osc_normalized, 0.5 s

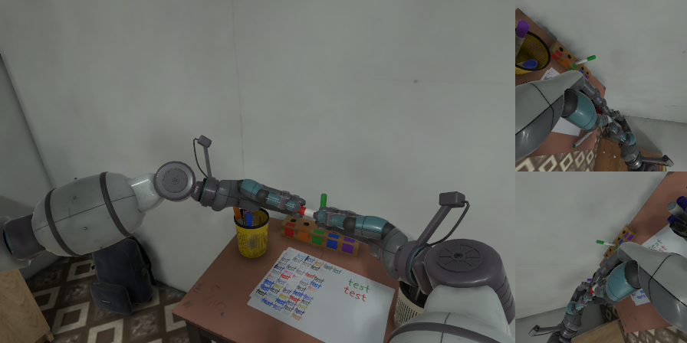R 624 -126 253, -13 99 0, 81 11 -58, 4, tips 22 45 153, 34 69 154, 9 71 154. L 618 -56 255, 14 -99 -1, -81 -12 57, 4, tips 22 -44 153, 34 -65 154, 9 -72 156. Base. Camera 182 -328 595, 68 58 -45, 64 -77 -2

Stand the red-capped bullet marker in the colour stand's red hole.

[-0.007, 0.039, 0.000, 0.000, 0.000, 0.000, 0.90, -0.005, -0.081, 0.026, 0.006, 0.042, 0.014, 0.002, 0.041, 0.016, 0.000, 0.000, 0.000, 0.000, 0.000, 0.000, 1.00, 0.006, -0.006, 0.001, -0.005, 0.008, -0.004, 0.000, 0.000, 0.000, 0.000, 0.000, 0.000]
